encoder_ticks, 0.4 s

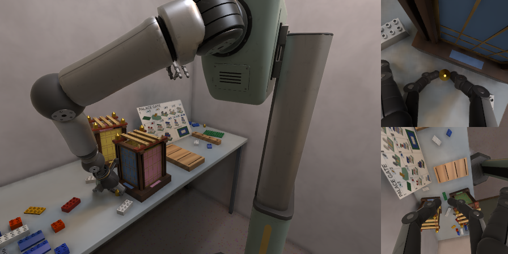R joints 136 46 -131 109 -76 27 -12, 499 -303 489, -1 0 -100, -92 39 1, 12, tips 0 -16 145, 23 102 129, 0 14 147, -23 101 131. L joints 61 34 -116 72 -23 6 138, 505 145 20, 8 -44 -89, -99 -17 0, 19, tips 0 19 145, 23 -102 130, 0 -17 147, -23 -101 131. Torso joints 914. Base. Camera -96 644 604, 42 -84 -34, -89 -46 4
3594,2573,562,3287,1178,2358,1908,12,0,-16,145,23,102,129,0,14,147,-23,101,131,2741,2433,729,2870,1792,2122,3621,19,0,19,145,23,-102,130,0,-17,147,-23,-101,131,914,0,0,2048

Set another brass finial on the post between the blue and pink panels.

3595,2573,562,3288,1178,2358,1908,12,0,-15,145,23,103,130,0,14,147,-23,103,129,2748,2440,732,2886,1785,2115,3623,1,0,-11,129,23,-92,138,0,26,118,-23,-91,139,914,0,0,2048
